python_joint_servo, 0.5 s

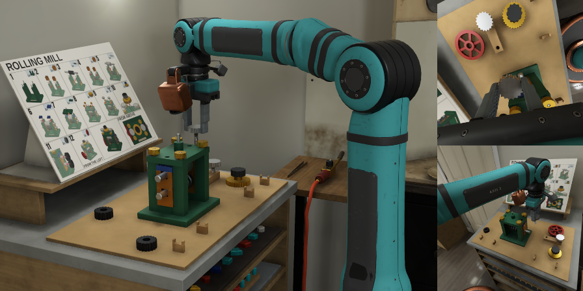R joints 33 -3 95 0 88 -108, 537 -307 185, 0 0 -100, -97 25 0, 38. Camera -54 1172 576, 33 -91 -27, -94 -34 0
arm.servo_j([0.572, -0.053, 1.661, 0.000, 1.529, -1.892])
arm.gripper.move(0.038)

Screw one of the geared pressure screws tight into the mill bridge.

arm.servo_j([0.499, -0.104, 1.640, 0.002, 1.602, -2.825])
arm.gripper.move(0.029)
